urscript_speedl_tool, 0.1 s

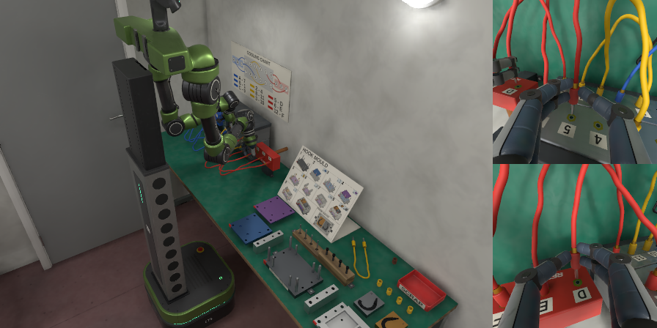R 5 1202 1807, -8 97 24, -53 -24 81, 8, tips 0 -13 143, 12 11 145, -12 13 146. L -85 1156 1951, 19 97 -17, -53 25 81, 8, tips 0 13 144, 12 -11 146, -12 -13 146. Base. Camera 2150, 0 57 82, 100 1 0

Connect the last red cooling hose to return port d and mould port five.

speedl(in_tool([-0.036, -0.002, 0.004, 0.00, 0.00, 0.00]), a=5) # right
rq_move(255) # right
set_thumb([0.000, 0.000, 0.000]) # right
set_index([0.000, 0.000, 0.000]) # right
set_middle([0.000, 0.000, 0.000]) # right
speedl(in_tool([-0.039, 0.001, 0.005, 0.00, 0.01, 0.05]), a=5) # left
rq_move(255) # left
set_thumb([0.000, 0.000, 0.000]) # left
set_index([0.000, 0.000, 0.000]) # left
set_middle([0.000, 0.000, 0.000]) # left
set_base([0.000, 0.000, 0.00])
